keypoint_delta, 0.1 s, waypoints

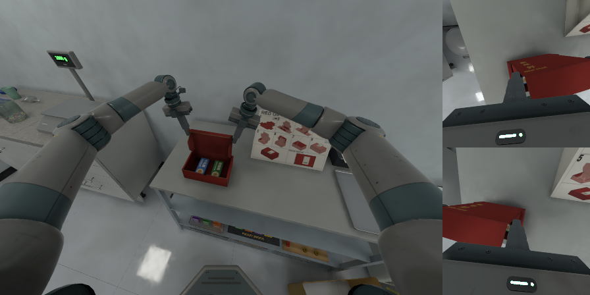R 68 505 550, -23 97 6, 94 24 -24, 0. L -174 505 609, 23 97 -5, 94 -24 -23, 0. Base. Head 0 45. Camera 718, 0 71 70, 100 0 0

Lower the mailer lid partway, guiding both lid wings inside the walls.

R488511464494499501502501499 L494512463503498499503499499 B500501500 E501500
